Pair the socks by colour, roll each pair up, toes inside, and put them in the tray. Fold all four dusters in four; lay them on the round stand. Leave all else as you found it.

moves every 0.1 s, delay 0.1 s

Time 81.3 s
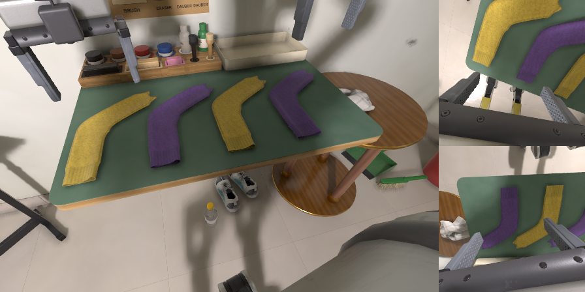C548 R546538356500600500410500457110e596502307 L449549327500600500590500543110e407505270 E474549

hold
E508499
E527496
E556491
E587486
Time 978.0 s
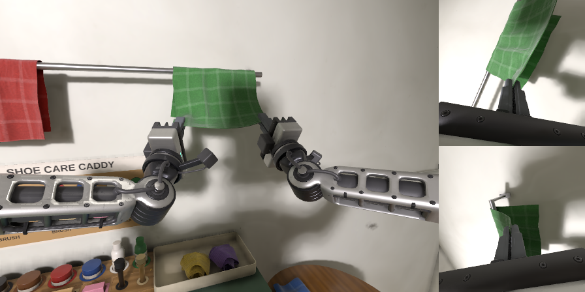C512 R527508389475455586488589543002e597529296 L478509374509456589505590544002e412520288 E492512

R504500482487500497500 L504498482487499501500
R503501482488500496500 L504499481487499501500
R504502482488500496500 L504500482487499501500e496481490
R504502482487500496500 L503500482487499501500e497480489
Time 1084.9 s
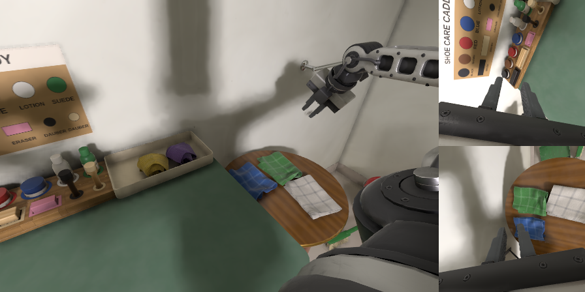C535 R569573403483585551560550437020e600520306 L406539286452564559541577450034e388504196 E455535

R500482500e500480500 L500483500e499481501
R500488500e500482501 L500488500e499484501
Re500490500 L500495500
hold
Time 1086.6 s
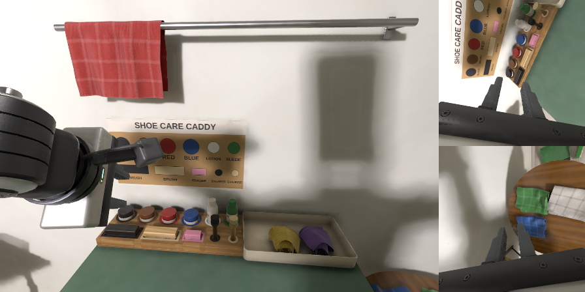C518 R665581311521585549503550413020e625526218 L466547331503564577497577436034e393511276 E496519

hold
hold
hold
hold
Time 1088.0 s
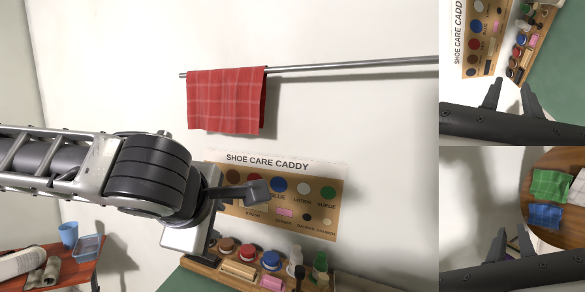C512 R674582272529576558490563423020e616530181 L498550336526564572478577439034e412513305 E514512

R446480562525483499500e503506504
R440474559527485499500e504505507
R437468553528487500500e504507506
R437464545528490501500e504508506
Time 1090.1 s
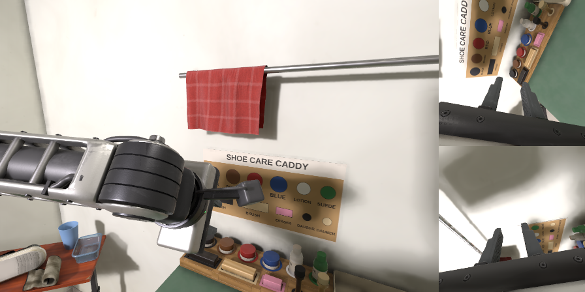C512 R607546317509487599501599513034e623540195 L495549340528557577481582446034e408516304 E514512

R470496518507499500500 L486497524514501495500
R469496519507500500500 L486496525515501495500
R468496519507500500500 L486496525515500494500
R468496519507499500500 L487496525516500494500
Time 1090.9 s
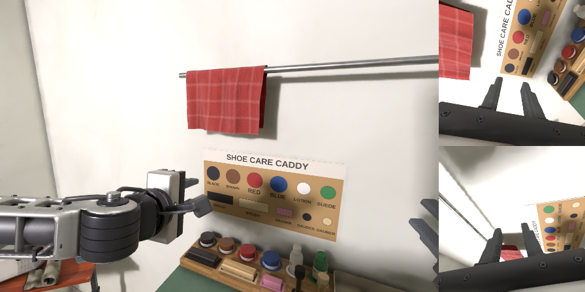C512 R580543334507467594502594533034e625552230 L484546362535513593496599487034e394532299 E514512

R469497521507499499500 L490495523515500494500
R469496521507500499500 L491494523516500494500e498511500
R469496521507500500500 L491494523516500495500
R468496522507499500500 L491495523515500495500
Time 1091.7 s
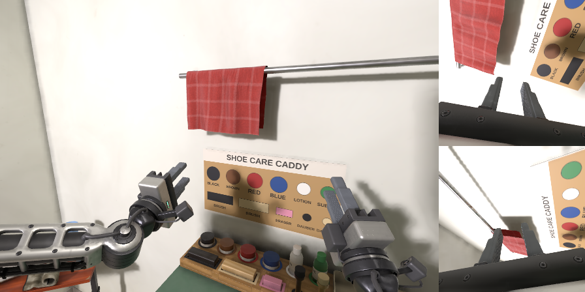C512 R552539353505447584503585553034e606563263 L477542382534468588513595529034e396543301 E514512

R469496523507500500500 L494493522513500495500
R469496524507499499500e468502527 L494493521513500496500
R470496524507499499500e466499526 L494493521513500496500
R470496524507499500500e464499524 L495493521513500495500
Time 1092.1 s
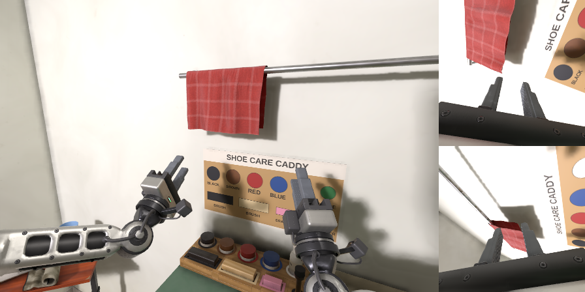C512 R539537364504437578503578563034e592565275 L474538392532449580519586547034e402548305 E514512

R470497524507499500500 L496493521512501495500
R470496525507500499500 L496493520512501495500
R471496524506500499500 L496493519512500496500
R474497522506499500500 L497494518511500496500
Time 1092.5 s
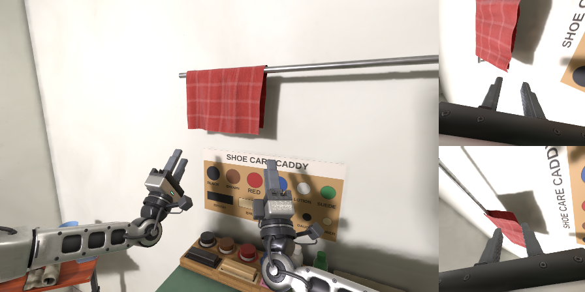C512 R527536374503430571503572570034e578565283 L473536400529435570525576560034e409550310 E514512

R480498518505499500500 L498495514508500496500
R486498513503500500500 L499496510506500497500
R493499506
R498500502
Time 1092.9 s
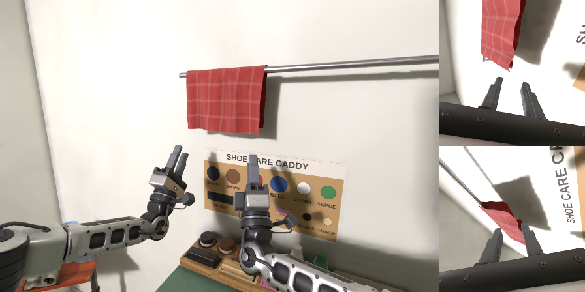C512 R519534380503425567503567575034e562564287 L472534405526426562529567569034e419553314 E514512

hold
hold
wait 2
R501497500 L501498501
R502494501 L501495502
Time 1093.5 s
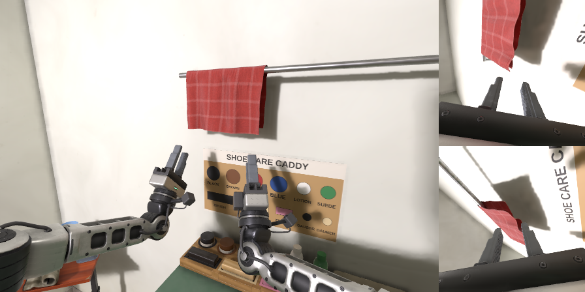C512 R519535381503426567503567574034e561564287 L472534405525426562529567568034e420553314 E514512

R503491502 L502491502
R504489502 L503489502
R504488503 L504488503
R504488505 L504488505
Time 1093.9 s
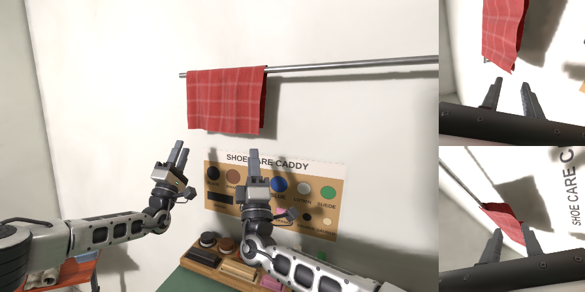C512 R521530381503426567503567574034e562562288 L473530406525426562529567568034e420552314 E514512

R503487506 L504488506501499500500
R503487506 L504487506e507492502
R502489507 L505488506e507490502
R502489509 L504489507e509494504
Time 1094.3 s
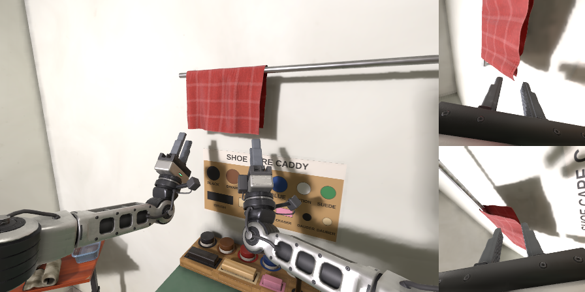C512 R522525384503426567503567574034e562559289 L475524409525425562528566569034e423550316 E514512

R501490510 L504491509
R500491511 L504492509
R500490509 L504490507
R500489507 L503488505
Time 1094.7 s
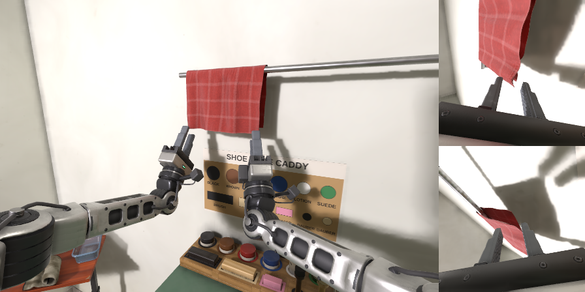C512 R522520389503426567503567574034e557555290 L477519413525425562528566569034e428547317 E514512

R500488504 L502487503
R500487502 L501488502
R500490501 L500490501
R500493500 L500493500
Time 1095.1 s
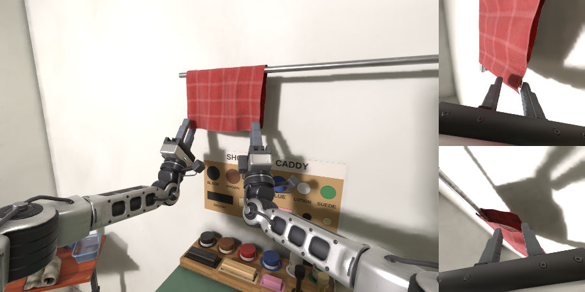C512 R523515390503426567503567574034e556552290 L478514414525425562528566569034e429545318 E514512

L500497500
R500499500
hold
hold
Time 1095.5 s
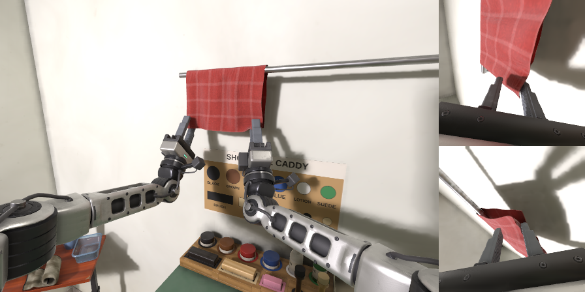C512 R523514390503426567503567574034e556552290 L478513413525425562528566569034e429545317 E514512

hold
hold
hold
hold
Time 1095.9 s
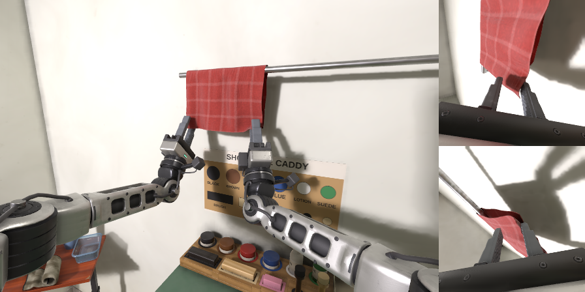C512 R523514390503426567503567574034e556552290 L478513413525425562528566569034e429545317 E514512

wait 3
R500502500
R500504500
R500507501500500499500
R501508502
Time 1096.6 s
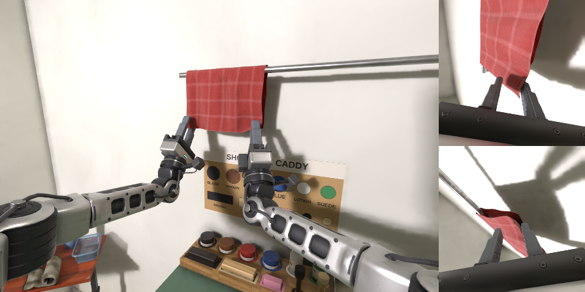C512 R523515390503426567503567574034e556552290 L478513413525425562528566569034e429545317 E514512

R502508503
R502506505
R502501505
R501495503
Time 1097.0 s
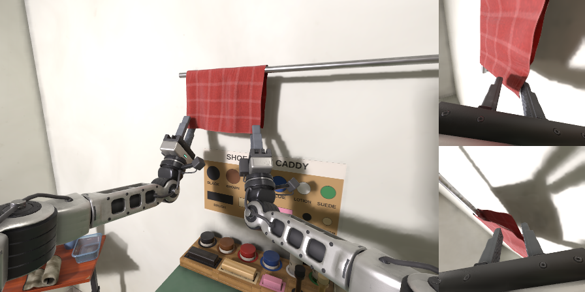C512 R523518392502426567503567574034e554553290 L478513413525425562528566569034e429545317 E514512

R500492501
R500492500
R499493500
R500494500
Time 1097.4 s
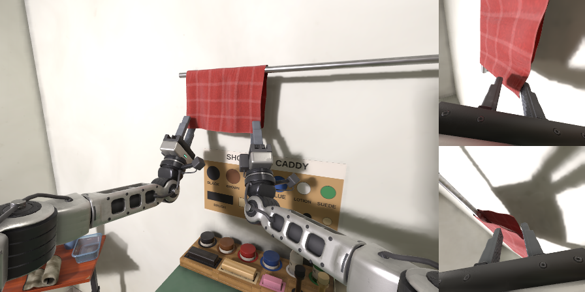C512 R523515392502426567503567574034e554552291 L478513413525425562528566569034e429545317 E514512

hold
hold
hold
hold
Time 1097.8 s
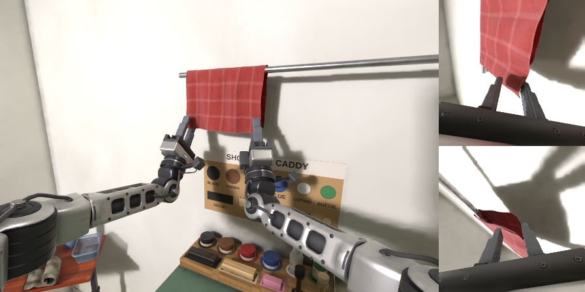C512 R523514392502426567503567574034e554551291 L478513413525425562528566569034e429545317 E514512

hold
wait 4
R499500499500500500493 L500500500500500500493
R499500498
R499500498 L500500500500500500493
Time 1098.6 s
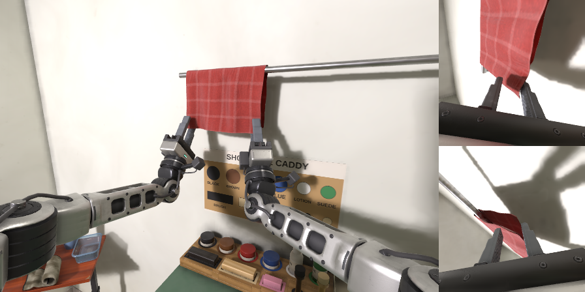C512 R523514392502426567503567574027e554551291 L478513413525425562528566569027e429545317 E514512

R499500498500500500493
R500500499 L500500500500500500493
R501500500500500500493
L500500500500500500495
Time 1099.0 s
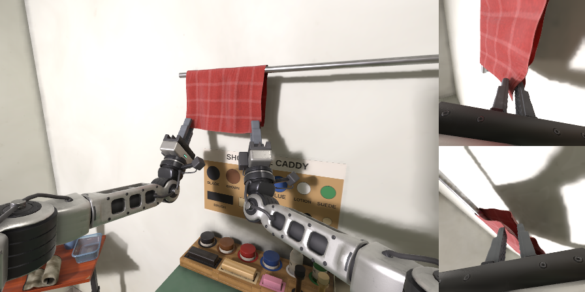C512 R523514391502426567503567574020e555551291 L478513413525425562528566569013e429545317 E514512

R500500500501500500495
L500500500500500500497
R499500500500500500497
hold
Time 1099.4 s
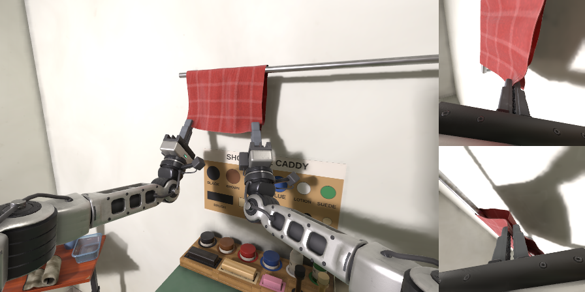C512 R523514391502425566503566575002e555551291 L478513413525425562528566569002e429545317 E514512

hold
hold
R500500500500500500497
hold
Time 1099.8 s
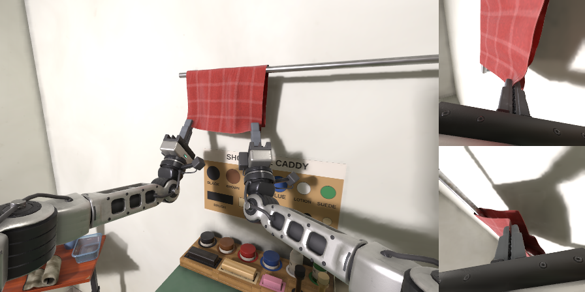C512 R523514391502425567503567575002e555551291 L478513413525425562528567569002e429545317 E514512

hold
R500500500500500500504
hold
hold
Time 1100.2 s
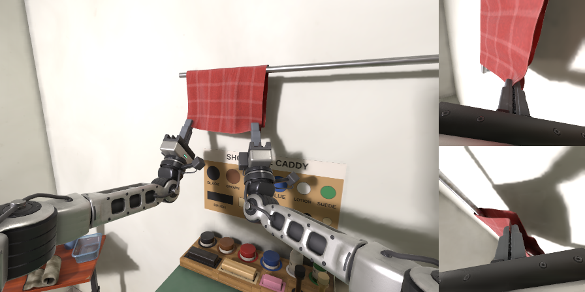C512 R523514391502425567503567575002e555551291 L478513413525425562528567569002e429545317 E514512

hold
hold
hold
hold
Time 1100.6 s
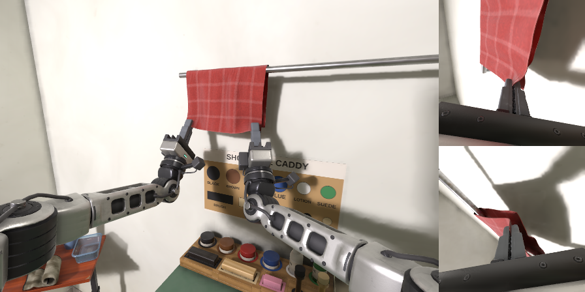C512 R523514391502425567503567575002e555551291 L478513413525425562528567569002e429545317 E514512

R500500499 L499499500499500501500
R498498495498501500500 L498498496498500501500
R496496490495501500500e520498500 L495497491496500501500
R493494484493502499500 L493495485494501502500
R490493478491502498500 L490493480492501504500
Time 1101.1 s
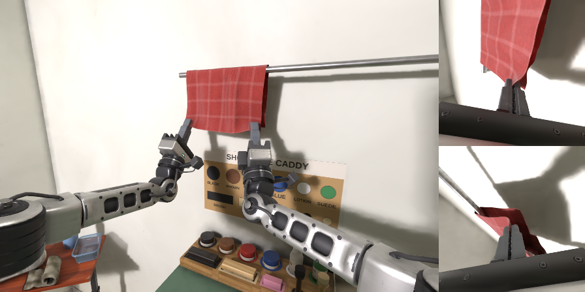C512 R522513389503428569504569572002e559551290 L477513412526428564527569567002e424543316 E514512

R489493475489502499500 L489493477490501505500
R490493475488502499500 L490494476489502505500
R491495477488503500500 L492495477489502505500
R492496478488502500500 L492496478489501505500
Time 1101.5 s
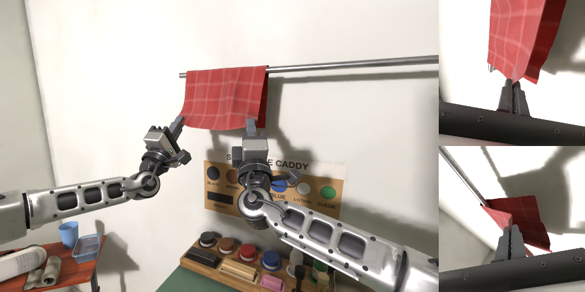C512 R518510379504440580507580560002e569552288 L472510403531440573523580556002e407539309 E514512

R493497480488502501500 L492497480488501505500e475484479
R494498481488502502500e503493500 L493498480488501505500e477485479
R494498482487501502500 L493498481488501505500e480488480
R494498483487501502500 L493498482488501505500e482488480
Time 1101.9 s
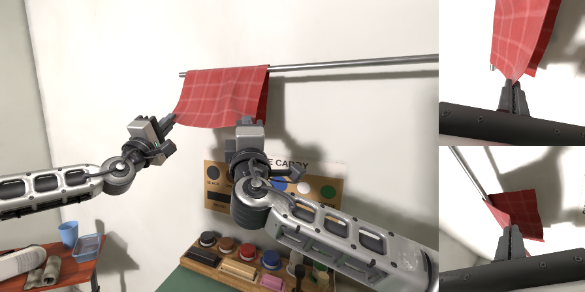C512 R514509370508455589507589544002e572551288 L469509393536456582517590541002e395534300 E514512

R495500484487501502500 L494500482488501506500e485485480
R495500484487502502500 L494500482488501506500e486486480
R495500484487502502500 L494500482488501505500e488487481
R495501484487501502500 L494502482488501505500
